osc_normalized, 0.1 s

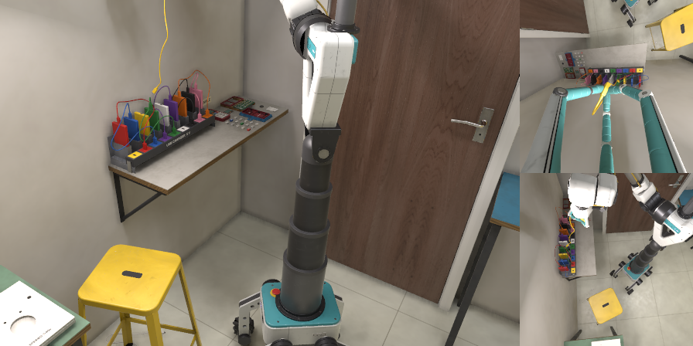R 457 -314 1494, -9 -31 -95, 94 28 -18, 3, tips 0 -12 199, 4 4 198, -5 3 198. Base. Camera 324 1204 1737, -10 -85 -52, -100 9 4

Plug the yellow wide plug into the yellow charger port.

[-0.042, 0.072, -0.114, -0.019, 0.008, -0.081, 0.77, 0.000, 0.000, 0.000, 0.000, 0.000, 0.000, 0.000, 0.000, 0.000, 0.000, 0.000, 0.000]
